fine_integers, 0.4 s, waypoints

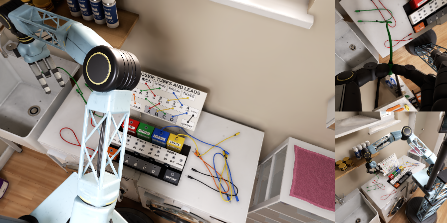R 373 629 507, -5 -9 -100, -27 -96 10, 3, tips 0 -16 157, 30 95 176, 0 11 160, -30 101 174. Base. Camera 169 -161 1401, 39 28 -88, 64 -76 5
37329,62875,50700,30209,-4183,-508,292,0,-1560,15688,3034,9473,17624,0,1063,15970,-3034,10120,17441,0,0,0

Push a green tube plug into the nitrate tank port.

37398,62017,56910,30131,-4422,-549,0,0,-244,14893,3034,9443,17638,0,-1153,14454,-3034,10711,17025,10,0,-2
